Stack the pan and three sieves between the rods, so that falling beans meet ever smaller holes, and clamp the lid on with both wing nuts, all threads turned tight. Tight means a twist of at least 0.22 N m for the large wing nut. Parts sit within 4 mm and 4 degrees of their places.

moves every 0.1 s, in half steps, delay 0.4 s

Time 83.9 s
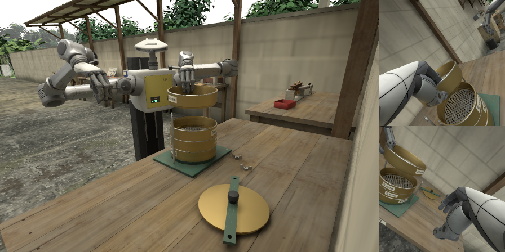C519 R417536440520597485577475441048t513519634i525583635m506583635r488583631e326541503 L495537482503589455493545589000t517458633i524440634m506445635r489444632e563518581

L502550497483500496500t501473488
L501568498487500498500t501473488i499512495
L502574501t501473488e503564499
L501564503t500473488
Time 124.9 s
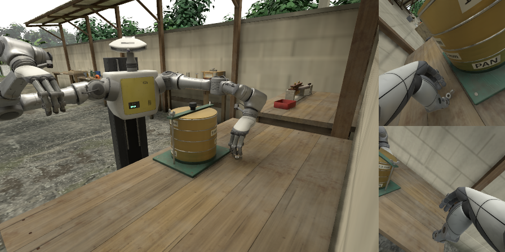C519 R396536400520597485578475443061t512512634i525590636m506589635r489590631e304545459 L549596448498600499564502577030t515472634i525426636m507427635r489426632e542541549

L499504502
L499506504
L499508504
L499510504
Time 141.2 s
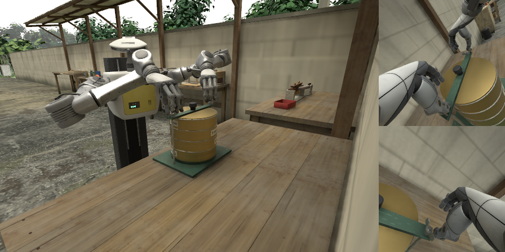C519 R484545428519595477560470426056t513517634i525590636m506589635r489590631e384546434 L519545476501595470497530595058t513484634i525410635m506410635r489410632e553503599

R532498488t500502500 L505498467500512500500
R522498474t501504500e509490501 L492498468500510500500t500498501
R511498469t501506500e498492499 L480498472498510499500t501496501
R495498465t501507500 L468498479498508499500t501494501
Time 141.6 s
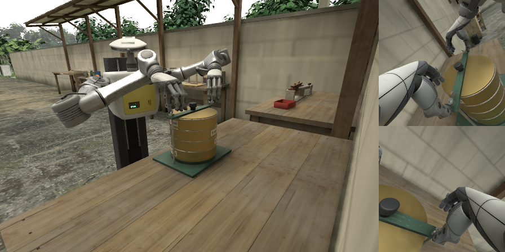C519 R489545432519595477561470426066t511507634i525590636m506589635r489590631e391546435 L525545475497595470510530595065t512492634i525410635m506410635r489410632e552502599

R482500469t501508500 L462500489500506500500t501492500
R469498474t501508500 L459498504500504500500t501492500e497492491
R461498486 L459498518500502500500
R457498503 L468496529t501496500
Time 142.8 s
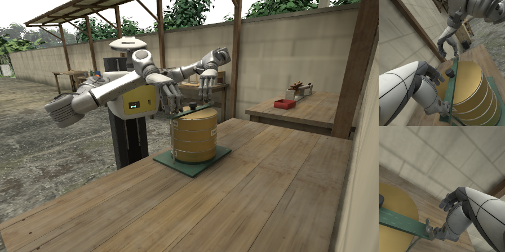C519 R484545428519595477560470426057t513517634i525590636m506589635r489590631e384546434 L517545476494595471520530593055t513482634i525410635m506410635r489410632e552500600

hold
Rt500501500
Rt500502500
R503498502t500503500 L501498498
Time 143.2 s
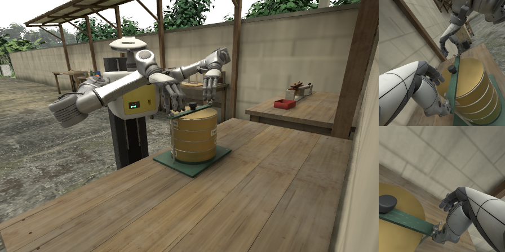C519 R486545431519595477561470426065t512509634i525590636m506589635r489590631e387545434 L521545477494595471519530593062t512489634i525410635m506410635r489410632e552501601

R511498502t501504500 L506498494t500500499
R518498502 L511498488
R523498498t501505500 L512500482t500498500
R526498493t501506500 L510498478
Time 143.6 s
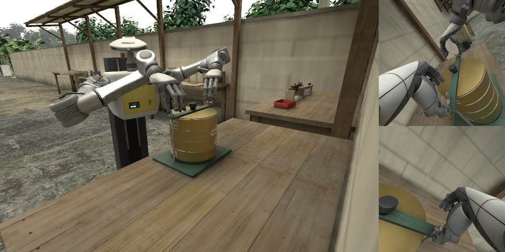C519 R486545431519595477561470426065t512508634i525590636m506589635r489590631e387545434 L521545477494595471519530593064t512491634i525410635m506410635r489410632e552501601

R524498490t501508501 L507498476t501495501
R521500487t502511501 L504500476
R518500488t502515501 L504500479t502489500
R515502488t503519500 L503500481t502486500
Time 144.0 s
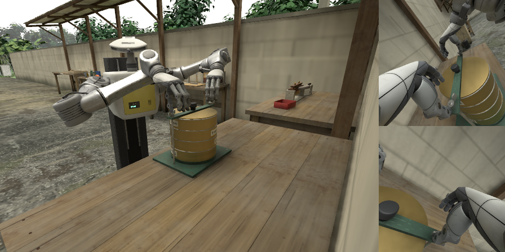C519 R490545431518596477561471426068t511505633i525590636m506589635r489590631e391545435 L523545473494596471519530594067t511494633i525410635m506410635r489410632e552501598

R513504487t504523500 L501502481t503483500
R512504486t504526500 L498500482t503481500
Rt505528499 Lt503479500e498496489
R509504487t505531499 L498500484t504477500
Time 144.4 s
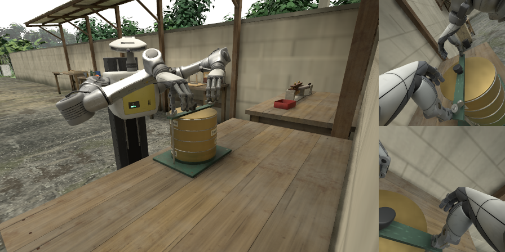C519 R493544429518596477561471426074t510499633i525590636m506589635r489590631e393545435 L524545470494596472519529594072t511498633i525410635m506410635r489410632e551501594

Rt506534498 L497502486t504474499
Rt506536497 Lt505472499
Rt507538496 Lt505470498
Rt507540495 Lt505468498
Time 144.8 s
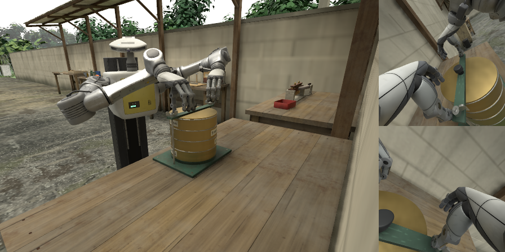C519 R494544428518596477561471426075t510499633i525590636m506589635r489590631e393545435 L523545469494596472519529594073t510499633i525410635m506410635r489410632e551500592

Rt507540494 Lt506466497
Rt507539494 Lt506465496
Rt507537494 Lt506464496
Lt506463495
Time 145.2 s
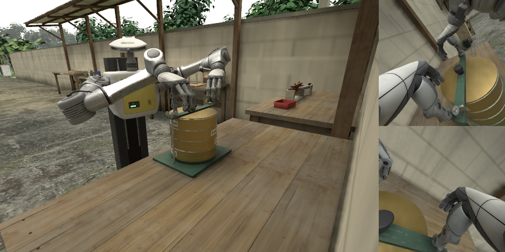C519 R494545429518596477561471426070t511503634i525590636m506589635r489590631e394545435 L524545470494596472519529594072t511498633i525410635m506410635r489410632e551500592

R499500487 L496498488t507462495
R495498497t506534495 L497496498t507462494
R493492503t506533495 L497492505t507462494
R492482504t505529496 L496482507
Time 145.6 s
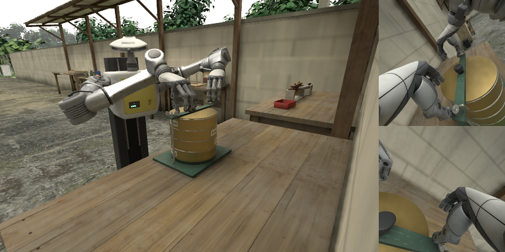C519 R495545429518596477561471426065t512509633i525590636m506589635r489590631e394545435 L524545470494596472518529594069t511495633i525410635m506410635r489410632e551500592

R493474503 L493470503t506468495
R492474502t499493502 L488464499
R484466499500496500500t496480504i500497500m500497500r500496500 L490458508497500501500t505473495
R470456492500492500500t496476503i499500500m500501500r499500500e476472493 L499450523497494501500t503483497i500497500m500496500r500496500
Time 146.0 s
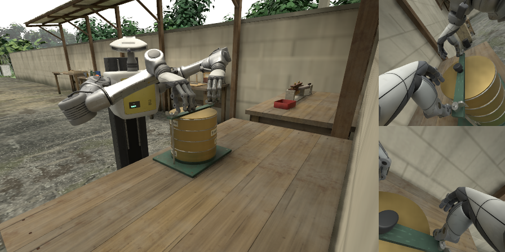C519 R494544430518596477560470426041t516532631i525590636m506589635r489590631e394544435 L525545472494596472519529594060t513486633i525410635m506410635r489410632e551500596

R452452482500488500500t497481501i500504500m500505500r500504500 L514452548500486500500t496523504i500493500m500493500r500492500
R432462472500480500500t498485500i500509500m500509500r500509500 L524462572500480500500t494534505i500491500m500490500r500490500
R416472463500476500500t498487500i500510500m500510500r500510500 L531476586500476500500t494533503i500490500m500490500r500489499
R410478459500474500500t498489500i500511500m500510500r500511500 L534482590500474500500t496523500i500490500m500489500r500490499
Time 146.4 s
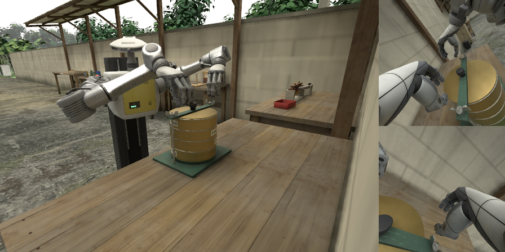C519 R491537429519596478562471427052t514520634i525588636m506588635r489588631e391540435 L525537473494595470518530594035t517461629i525409635m506409635r489409632e550497599

R411480457501474498500t498489500i500510500m500510500r500511500 L532482589502476501500t497516499i500491500m500489500r500490500e483500587
R414482459501476498500t498489500m500511500r500510500 L531482586503476499500t498511499i500492500m500491500r500491500
R422482465500478500500t499491499i500505500m500509500r500509500 L528484577501478498500i500495500
R438484470500482500500i500505499 L524486564500482500500
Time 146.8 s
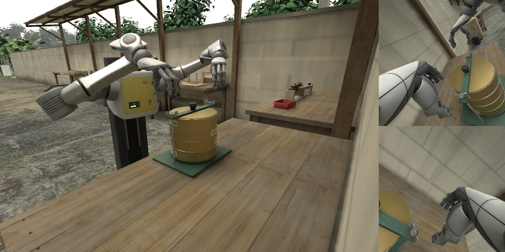C519 R475530422522596481573470439082t511502634i525600636m506600635r489601632e372539433 L531531490499595469502531595087t510499635i525396636m507396636r489396631e549496617

R454488479500488500500i500505499 L520490549502486501500i499499500
R468492486500492500500 L512494532502490501500
R481494492 L505496518
R492498497 L502498508
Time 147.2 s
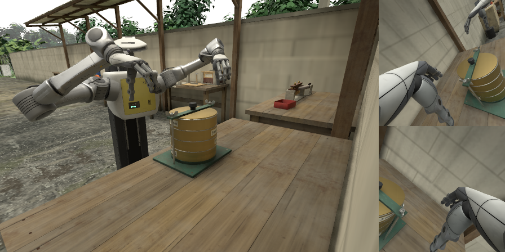C519 R459527414526595485582470452104t509490633i525609636m506612636r489613632e354539434 L538528507504595469486531594104t509510633i525389635m507388636r489387631e545498634

hold
hold
hold
R499498502500498500500
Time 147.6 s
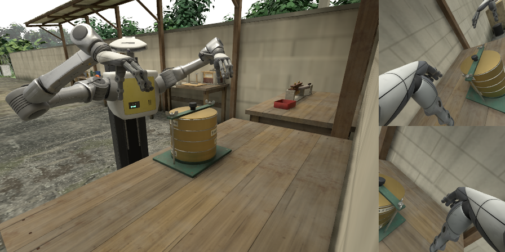C519 R455526412527595486584470455104t509490633i525613635m506612636r489613632e349538435 L540527511505595470482530594104t509510633i524388635m507388636r489387631e543499638

hold
R499498502500500500500
hold
hold
hold
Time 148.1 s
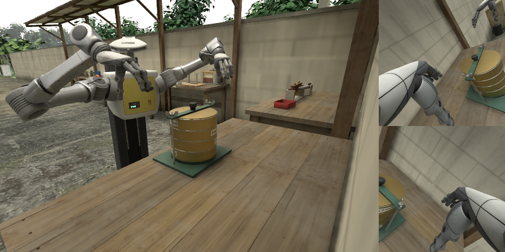C519 R455526412526595486585470456104t509490633i525613635m506612636r489613632e349538435 L540527511505595470482530594104t509510633i524387635m507388636r489387631e543498638

hold
hold
hold
hold
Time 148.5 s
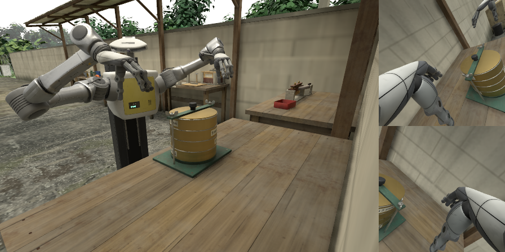C519 R455526412526595486584470455104t509490633i525613635m506612636r489613632e349538435 L540527511505595470482530594104t509510633i524387635m507388636r489387631e543498638

hold
hold
hold
hold
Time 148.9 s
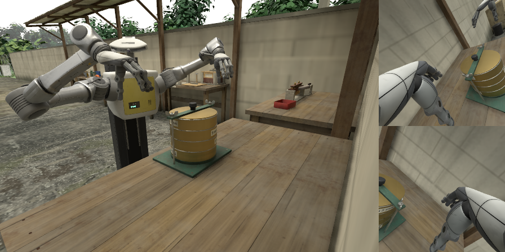C519 R455526412526595486584470455104t509490633i525613635m506612636r489613632e349538435 L540527511505595470482530594104t509510633i524387635m507388636r489387631e543498638

done
